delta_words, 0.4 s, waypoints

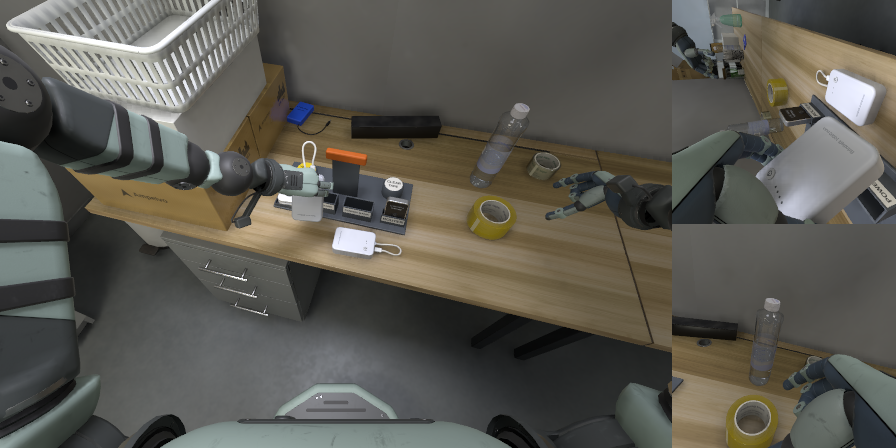R 401 440 348, -50 82 28, 50 1 86, 48, tips 12 -2 105, 12 81 105, 5 37 62, -9 34 55. L -61 504 431, 7 76 64, -99 0 11, 61, tips 14 -3 105, 20 -77 106, 6 -77 105, -8 -36 47. Base. Head 0 56. Camera 1423, 0 83 56, 100 0 0

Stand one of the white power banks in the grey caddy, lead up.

R right 0 tipaway 0 close 1t500500500i500500500m500499499r500500500 L right 19 up 1 away 52 tipaway 27 cw 7 tipright 4 close 15t502472497i499517500m499512498r500500500 B500500500 E500499
